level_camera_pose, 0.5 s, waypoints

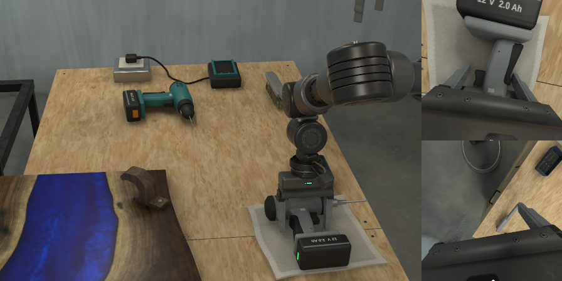R 420 510 1480, 0 100 0, -64 0 -77, 110. L 209 828 989, 2 96 -27, -100 0 -10, 90. Camera 851, 0 52 85, 100 0 0
R605627620500600500436500423110 L552707497502596473400500490090

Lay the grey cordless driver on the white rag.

R605628620 L552698499502596473400500490090
